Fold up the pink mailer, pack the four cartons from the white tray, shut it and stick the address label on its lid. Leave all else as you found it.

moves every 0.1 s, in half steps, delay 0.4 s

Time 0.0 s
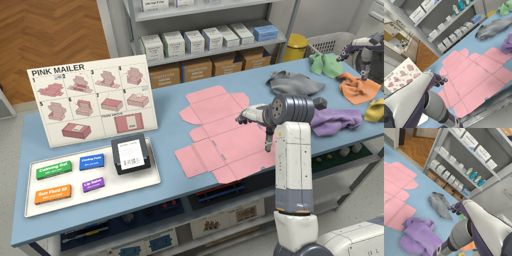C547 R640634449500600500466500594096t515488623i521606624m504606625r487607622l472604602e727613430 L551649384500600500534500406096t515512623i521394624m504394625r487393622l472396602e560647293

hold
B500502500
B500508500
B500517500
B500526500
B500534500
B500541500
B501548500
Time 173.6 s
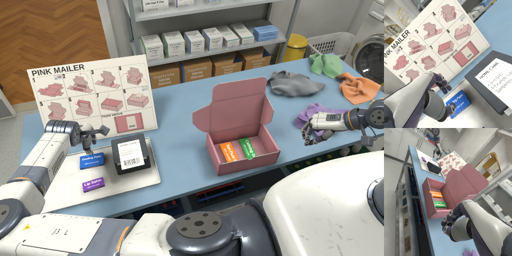C547 R599671396484598507411483541000t515541624i524550625m506550625r490541560l478540555e691613334 L417681396499600500514501401031t516474623i523427625m506428624r490460561l479461555e424612292

Lt500494500i500506500m500506500
Lt500495500i500507500m500506500
Lt500494500i500507500m500506500
L500500500t500494499i500507499m500506499
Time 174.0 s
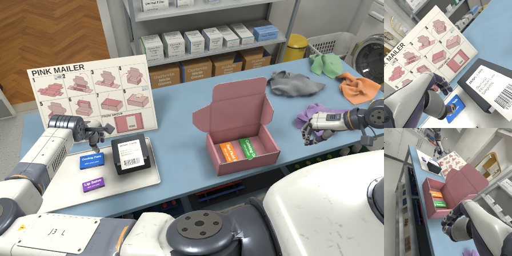C547 R599672396484599507411483541000t515541624i524550625m506550625r490541560l478540555e691613334 L422678395500600500505500400025t515473625i524433626m506434626r490460566l479461559e423610291

Lt500494499i500507499m500506499
Lt500497500m500503500
L486510501500492500500t500514500i500485500m500485500
L462524504500480500500t500527500i500472500m500472500
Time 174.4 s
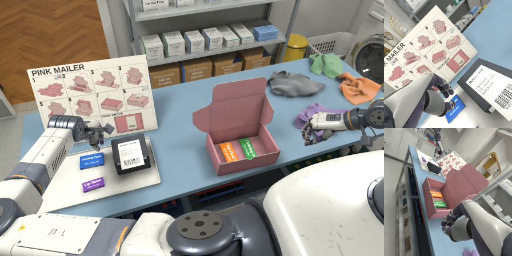C547 R599671396484599507411483541000t515541624i524550625m506550625r490541560l478540555e691613334 L422678395500600500505500400010t515466625i524441626m506441626r490460566l479461559e423610291

L449534507500474500500t500534500i501467501m500469501
L451532508500476500500i500475500m500477500
L464526505500482500500
L476516501500488500500i499495499m500495499
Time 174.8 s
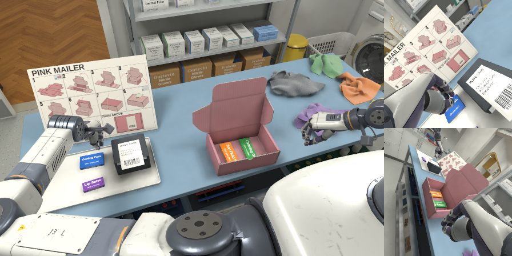C547 R599671396484599507411483541000t515541624i524550625m506550625r490541560l478540555e691613334 L421678395500600500507500400006t515464625i524444625m506442625r490460566l479461559e423610291

L487508500501492502500
hold
L498502501
hold
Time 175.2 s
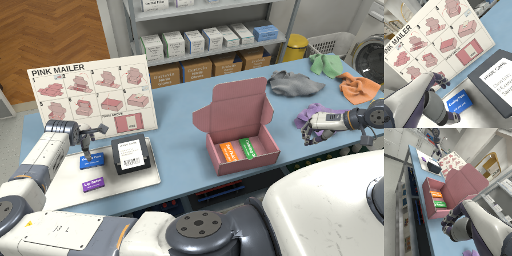C547 R599671396484599507411483541000t515541624i524550625m506550625r490541560l478540555e691613334 L412685397500600500523500403073t515497625i524409626m506409626r490460566l479461559e425613294

hold
hold
L498528501
L498556504
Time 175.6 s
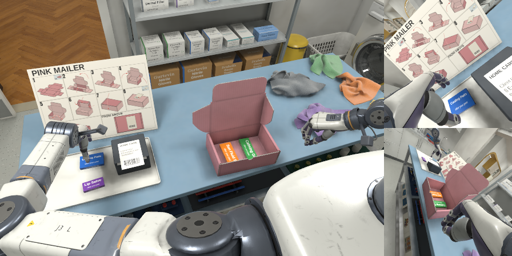C547 R599671396484599507411483541000t515541624i524550625m506550625r490541560l478540555e691613334 L410686397500600500526500404076t515499625i524408625m506408625r490460566l479461559e425614295

L501568504
L501556504
L500546500500500500500
L499538498
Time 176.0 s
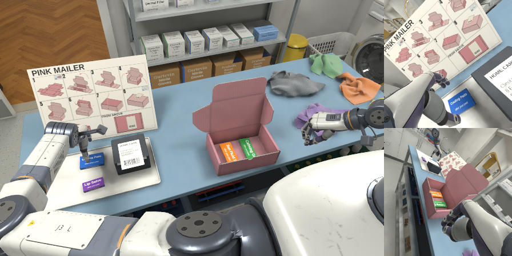C547 R599671396484599507411483541000t515541624i524550625m506550625r490541560l478540555e691613334 L410687397500600500526500404076t515499625i524408625m506408625r490460566l479461559e425615295

L500522500
hold
Lm500498501
Lm500497501
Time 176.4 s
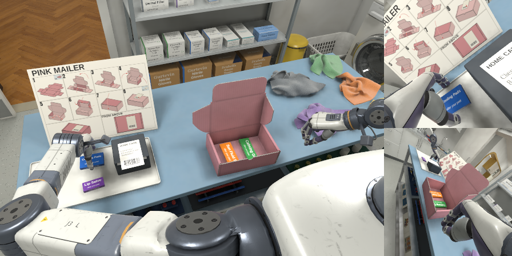C547 R599672396484599507411483541000t515541624i524550625m506550625r490541560l478540555e691613334 L410700398500600500526500403076t515499625i524408625m506408625r490460566l479461559e428620299

Lm500496501
Lt500496500i500505500m500505500
hold
Lt500496500i500505500m500505500
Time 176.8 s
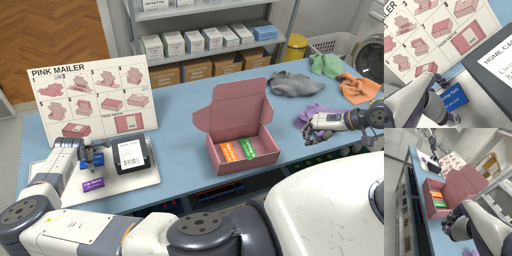C547 R600671396484598507411483541000t515541624i524550625m506550625r490541560l478540555e691613334 L410702397500600501526501404074t515499625i524409625m506410625r490460566l479461559e429622299

Lt500496500i500505500m500505500
Lt500496500i500505500m500505500
Lt500496500i500505500m500505500
Lt500496500i500505500m500505500
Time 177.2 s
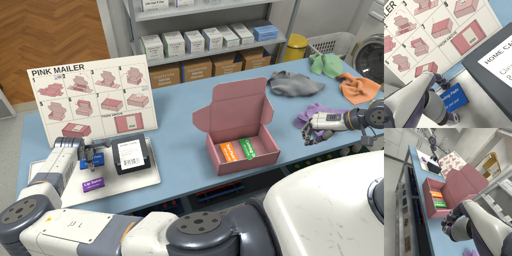C547 R599672396484599507411483541000t515541624i524550625m506550625r490541560l478540555e691613334 L410702398500600501526501403067t515496625i524414625m506414625r490460566l479461559e429622299

Lt500496500i500505500m500505500
Lt500496500i500505500m500505500
Lt500495500i500505500m500505500
Lt500501500i500505500m500499500
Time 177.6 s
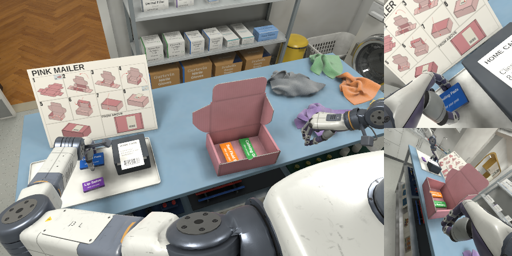C547 R600671396484598507411483541000t515541624i524550625m506550625r490541560l478540555e691613334 L410702398500600500526500403058t515492625i523419625m506419625r490460566l479461559e429622300

Lt500497500i500501500m500501500
Lt500489499i500504499m500504499r500500498l500500499
Lt501482498i499507499m500508498r500500497l501500497
Lt501481498i499509499m500509498r500500497
Lt501481498i499510499m500510498r500500497l501499497
Lr500500497
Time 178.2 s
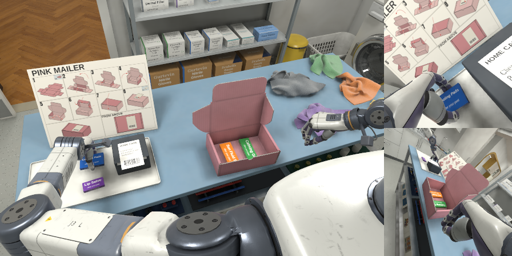C547 R599671396484599507411483541000t515541624i524550625m506550625r490541560l478540555e691613334 L410702398500600501526501404053t515491625i524423626m506423625r490460566l479461559e429622300

Lr500500497l500500498
Lr500499497l500500498
L500500497
L500482497r500499497l500499498
